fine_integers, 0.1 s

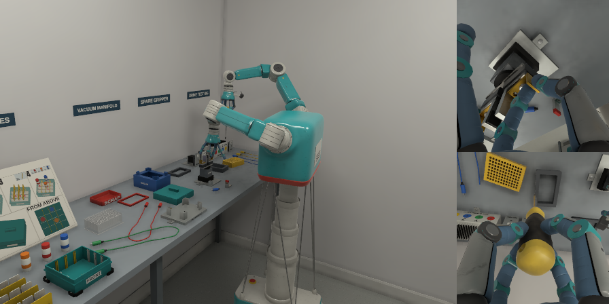R 470 -257 1213, 1 0 -100, 71 71 0, 23, tips 0 -15 123, 20 0 122, 0 21 122, -18 0 122. L 466 -40 991, 3 5 -100, -12 -99 -5, 0, tips 0 7 123, 76 0 122, 0 -5 122, -85 0 117. Base. Camera -329 1670 1549, 36 -89 -27, -92 -39 4
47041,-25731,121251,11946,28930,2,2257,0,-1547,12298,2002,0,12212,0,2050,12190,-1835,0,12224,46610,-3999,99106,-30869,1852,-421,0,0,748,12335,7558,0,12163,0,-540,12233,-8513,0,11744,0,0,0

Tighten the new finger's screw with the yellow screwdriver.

47045,-25822,121205,7408,30420,27,745,200,1454,10235,-2196,-100,8514,900,-1950,8890,1754,-100,9234,46614,-3894,99362,-30866,1849,-415,342,0,947,12335,7600,0,12173,0,-840,12233,-8497,0,11787,0,0,2
